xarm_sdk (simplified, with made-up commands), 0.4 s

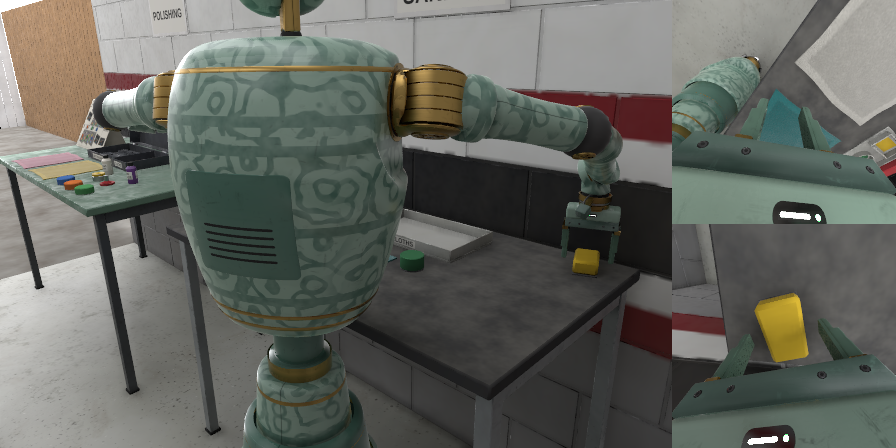R 511 -517 38, 1 1 -100, 8 100 1, 90. L 335 301 141, 1 0 -100, 100 0 1, 44. Base. Camera -796 -430 546, 87 37 -33, 38 -92 -4
right.set_servo_cartesian([511.2, -517.1, 37.6, 179.6, 0.3, 175.5])
right.set_gripper_position(698)
left.set_servo_cartesian([334.7, 301.5, 141.5, 179.3, -0.1, 90.3])
left.set_gripper_position(339)
base.move(0.0, 0.0, 0.0)

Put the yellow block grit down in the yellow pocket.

right.set_servo_cartesian([510.6, -517.1, 30.1, 179.6, 0.4, 175.5])
left.set_servo_cartesian([334.6, 301.6, 141.5, 179.3, -0.1, 90.3])
